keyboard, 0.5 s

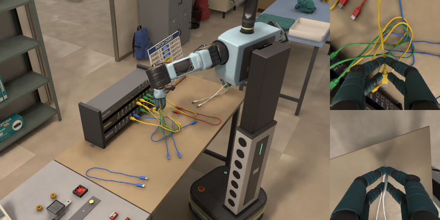R 418 1161 1881, 0 100 0, 65 0 -76, 0, tips 19 -3 131, 19 8 132, -19 5 131, -19 -4 131. L -31 1079 1511, 0 100 0, 28 0 -96, 0, tips 18 6 131, 19 -8 132, -19 -11 130, -19 12 131. Base. Camera 1219, 0 59 81, 100 0 0

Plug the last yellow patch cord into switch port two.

R> d8 f3 s9 i13 j10 L> a54 r5 s65 e24
